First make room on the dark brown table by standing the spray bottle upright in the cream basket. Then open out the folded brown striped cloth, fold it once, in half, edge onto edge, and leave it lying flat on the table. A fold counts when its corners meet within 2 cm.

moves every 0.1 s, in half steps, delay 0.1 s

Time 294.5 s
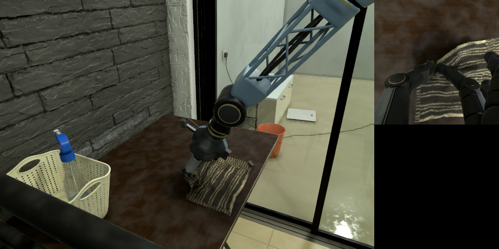C526 R498622423460587529553495585000t500485677i530597675m500508679r470608670e594479363

R526502480505500505500
hold
R504502499
hold
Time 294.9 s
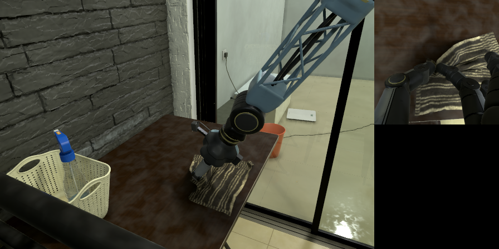C526 R503622420457584532553494585000t500485677i530598675m500508679r470608670e593474356

hold
hold
R507504495504500503500
R512508490507502507500
R519512483508502512500
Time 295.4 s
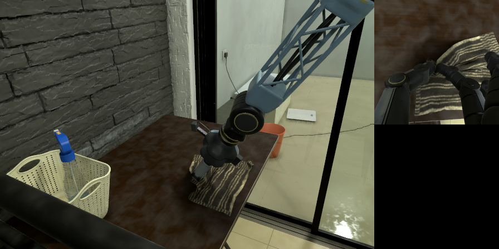C526 R503622420457584533553494585000t500485677i530598675m500508679r470608670e592474355

R521514483508502514500i500499500e475504447
R523516484510502514500e470512442
R522514482510502512500e468516439
R521514483510502512500e470520442
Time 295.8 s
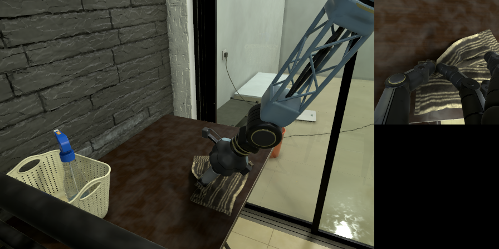C526 R507625417450578538555494584000t500485677i530597675m500508679r470608670e587475345

R521512485510502512500i500501500e473522446
R518510489508502512500
R514508492507502507500i500499500r500501499
R507504497i500499500
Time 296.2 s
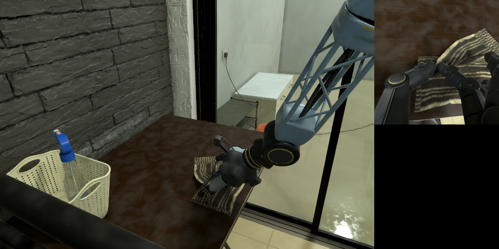C526 R511627414445571544556493582000t500485677i530598675m500508679r470608670e582478336

R502502498502500502500
Ri500501500
R500500500
Ri500501500
